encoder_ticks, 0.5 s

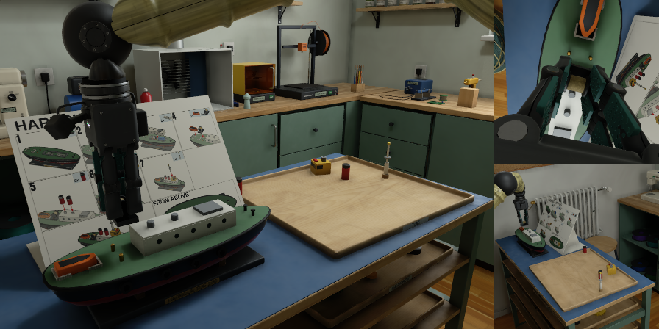R joints 128 18 50 84 -49 -73 -18, 818 -37 171, -1 -1 -100, 90 -43 -1, 25. Torso joints 546. Camera 363 333 407, 50 -80 -31, -85 -53 -1
3505,2251,2614,3005,1490,1215,1840,25,546

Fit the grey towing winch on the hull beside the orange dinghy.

3474,2237,2615,3007,1465,1247,1815,0,545
